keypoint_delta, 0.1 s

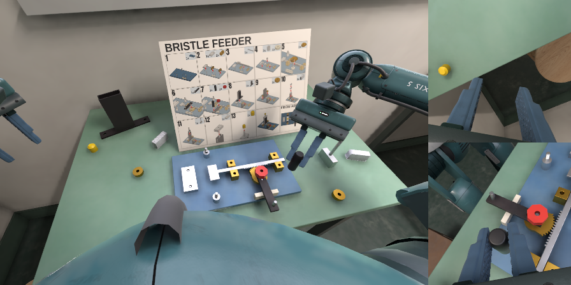R 186 343 241, -43 71 -55, -78 1 62, 19. L -370 275 222, 0 100 0, -47 0 -88, 40. Base. Head -12 50. Camera 1258, 0 77 64, 100 0 0

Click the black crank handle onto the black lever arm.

R457499466511500500537500471 L500500500 B500500500
